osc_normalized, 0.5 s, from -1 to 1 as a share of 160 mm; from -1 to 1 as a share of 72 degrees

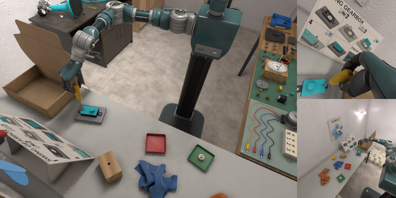R 544 -510 992, 2 -3 -100, 95 -30 3, 19, tips 15 27 124, 24 62 125, 6 60 125, -10 43 55, -22 41 50. Base. Camera 1000 -4 1645, -62 -20 -76, -36 93 5

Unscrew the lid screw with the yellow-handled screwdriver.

[-0.011, 0.000, 0.044, 0.002, 0.004, -0.500, 0.91, 0.000, 0.000, 0.000, 0.000, 0.000, 0.000, 0.000, 0.000, 0.000, 0.000, 0.000, 0.000, 0.000, 0.000, 0.000, 0.000, 0.000, 0.000]
